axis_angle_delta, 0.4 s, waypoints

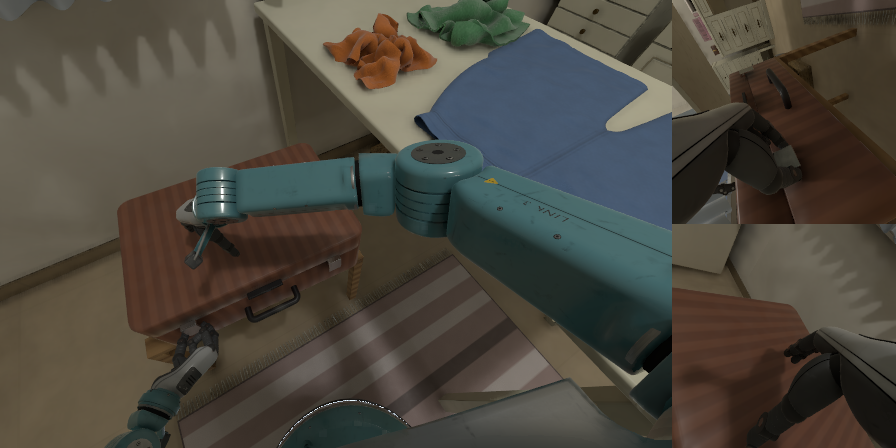R 574 162 620, 0 0 -100, 71 70 0, 96, tips 15 -12 123, 21 106 124, 4 106 125. L 437 252 482, 87 25 -42, -28 96 0, 12, tips 14 -29 124, 17 -67 124, 6 -45 62. Base. Head -14 58. Camera 242 -16 1124, 51 -13 -85, -24 -97 0

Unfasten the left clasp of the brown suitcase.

right position: -0.1 0.0 -2.3; rotation: -0.12 -0.97 0.22 0.1
left position: 0.2 0.1 0.2; rotation: 0.12 -0.31 0.94 1.0; gripper: 0.0; thumb: 0.5 -3.8 -1.8; index: 0.4 3.3 -1.5; middle: 0.0 0.0 0.0
base: 0.0 0.0 0.0
